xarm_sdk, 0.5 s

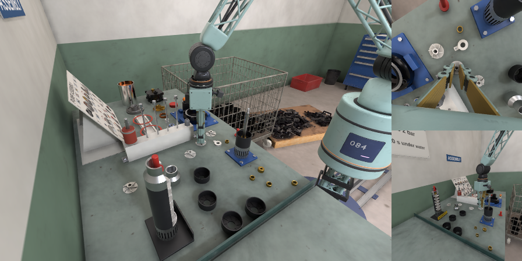R 585 -572 32, 0 0 -100, 81 58 0, 16. Base. Camera 1116 -163 508, -64 -53 -55, -63 78 -1
arm.set_servo_cartesian([585.4, -571.6, 32.1, -179.9, -0.1, 125.6])
arm.set_gripper_position(76)
base.move(0.0, 0.0, 0.0)

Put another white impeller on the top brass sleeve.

arm.set_servo_cartesian([584.7, -569.4, 73.6, -179.9, 0.0, 128.1])
arm.set_gripper_position(43)
base.move(-0.1, 0.1, 0.0)
